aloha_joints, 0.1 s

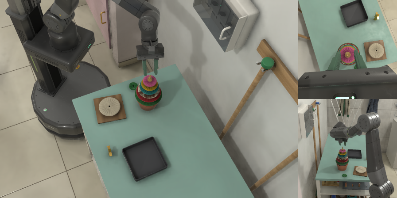R joints -1 29 82 -27 57 -111, 612 -130 276, 25 -38 -89, -82 -57 1, 36. Torso joints 441. Base. Camera 887 -887 1454, -17 47 -87, 91 42 5
[-0.025, 0.502, 1.432, -0.476, 0.994, -1.929, 0.33, 0.441, 0.000, 0.000, 0.000]

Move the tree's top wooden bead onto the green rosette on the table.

[-0.026, 0.502, 1.432, -0.478, 0.992, -1.927, 0.33, 0.441, 0.000, 0.000, 0.000]
